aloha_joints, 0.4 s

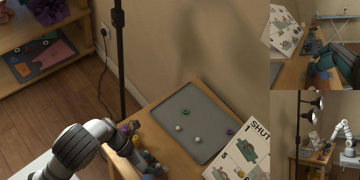R joints 42 22 55 141 91 -73 31, 395 -108 89, 65 -32 -69, -45 -89 0, 3, tips 14 29 104, 13 52 105, 6 38 53. Torso joints 467. Base. Camera 33 -413 1214, 37 43 -83, 76 -66 0
[0.740, 0.385, 0.952, 2.466, 1.594, -1.274, 0.546, 0.04, 0.014, 0.029, 0.104, 0.013, 0.052, 0.105, 0.006, 0.038, 0.053, 0.467, 0.000, 0.000, 0.000]

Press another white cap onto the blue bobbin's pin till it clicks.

[0.746, 0.368, 0.962, 2.467, 1.606, -1.268, 0.538, 0.00, 0.013, 0.042, 0.099, 0.015, 0.039, 0.100, 0.006, 0.038, 0.053, 0.468, 0.000, 0.000, 0.000]
